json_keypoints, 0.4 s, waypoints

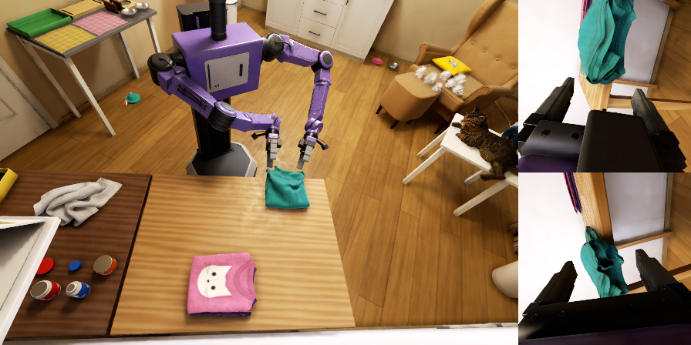R 454 64 21, 83 -50 -26, -23 13 -96, 92. L 528 195 20, 64 -72 -25, -23 13 -96, 92. Base. Camera 951 -385 883, -45 35 -82, 50 86 10
{"right": {"points": [354.8, 123.5, 52.2, 467.0, 56.8, 74.5, 441.0, 70.9, -33.5]}, "left": {"points": [451.4, 281.7, 50.7, 515.3, 202.0, -33.4, 541.6, 187.7, 74.3]}, "base": [0.0, 0.0, 0.000]}

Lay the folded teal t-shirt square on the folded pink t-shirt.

{"right": {"points": [357.3, 123.8, 44.2, 468.5, 56.0, 68.0, 443.5, 69.3, -40.3]}, "left": {"points": [456.0, 280.6, 41.4, 519.4, 199.9, -42.2, 545.0, 185.7, 65.6]}, "base": [-0.2, 0.0, 0.000]}
